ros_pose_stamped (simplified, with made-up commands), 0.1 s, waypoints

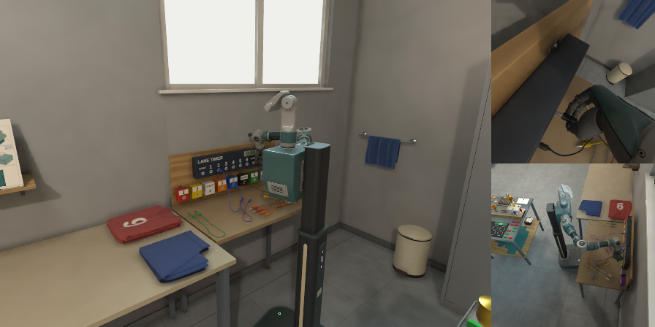R 570 -497 1011, 29 19 -94, -22 -94 -26, 9, tips 12 32 124, 24 55 125, 6 57 125, -10 43 56, -22 42 51. Base. Camera -602 1144 1556, 59 -76 -26, -79 -62 0
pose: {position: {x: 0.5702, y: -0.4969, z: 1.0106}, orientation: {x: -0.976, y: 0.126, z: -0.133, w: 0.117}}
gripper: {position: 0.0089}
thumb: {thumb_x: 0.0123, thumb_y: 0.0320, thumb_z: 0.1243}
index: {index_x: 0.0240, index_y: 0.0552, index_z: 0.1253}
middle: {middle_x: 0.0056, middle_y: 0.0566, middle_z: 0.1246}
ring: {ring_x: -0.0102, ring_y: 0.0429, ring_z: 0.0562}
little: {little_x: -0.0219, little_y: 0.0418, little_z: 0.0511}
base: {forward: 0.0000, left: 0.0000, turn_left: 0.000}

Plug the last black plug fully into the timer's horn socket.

pose: {position: {x: 0.5727, y: -0.4969, z: 1.0105}, orientation: {x: -0.976, y: 0.125, z: -0.132, w: 0.117}}
gripper: {position: 0.0000}
thumb: {thumb_x: 0.0172, thumb_y: 0.0521, thumb_z: 0.1174}
index: {index_x: 0.0217, index_y: 0.0448, index_z: 0.1213}
middle: {middle_x: 0.0052, middle_y: 0.0488, middle_z: 0.1206}
ring: {ring_x: -0.0096, ring_y: 0.0417, ring_z: 0.0564}
little: {little_x: -0.0215, little_y: 0.0417, little_z: 0.0510}
base: {forward: 0.0001, left: 0.0000, turn_left: 0.000}
